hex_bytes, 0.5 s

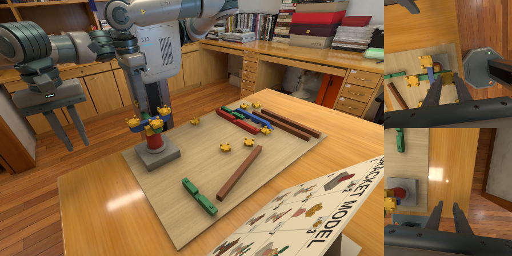R -339 301 404, 0 100 0, -86 0 -51, 30. L -195 274 575, 0 100 1, -56 -1 83, 34. Base. Camera 1223, -4 56 83, 100 7 0

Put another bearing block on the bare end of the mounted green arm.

80481F89180380676AC4B8027FF851800800800C8C800800800
